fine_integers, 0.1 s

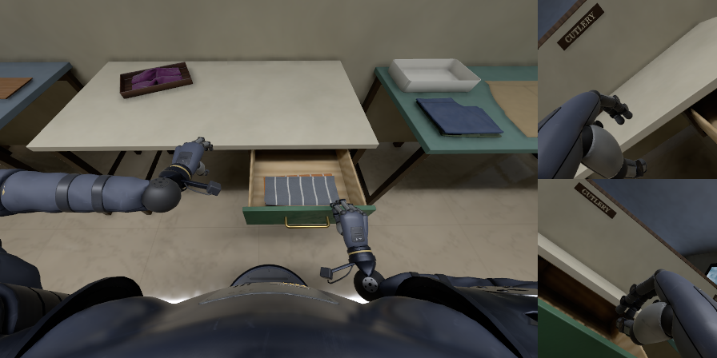R 354 -216 859, 79 6 -61, 61 4 79, 3, tips 15 38 124, 24 55 126, 6 56 125, -10 40 66, -21 39 60. L 481 198 953, 50 -3 -86, -86 5 -50, 60, tips 15 -9 125, 23 -84 126, 6 -84 126, -10 -40 66, -22 -39 60. Base. Head 0 57. Camera 119 0 1403, 54 0 -84, 0 -100 0
35410,-21635,85900,16220,17450,8583,273,1481,3795,12430,2384,5549,12551,613,5586,12496,-971,4026,6584,-2119,3944,5952,48063,19772,95316,-18723,19870,-5340,5974,1503,-948,12460,2350,-8434,12573,620,-8410,12555,-995,-4024,6614,-2156,-3909,5967,0,0,0,-4,10006

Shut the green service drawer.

34471,-19858,84460,15984,16926,8847,257,1479,3808,12428,2384,5542,12551,614,5579,12497,-981,4064,6526,-2097,3946,5959,48091,19777,95295,-18725,19869,-5337,5996,1515,-926,12459,2347,-8438,12584,616,-8414,12575,-998,-4024,6622,-2135,-3911,5975,15,0,-5,-1,10004
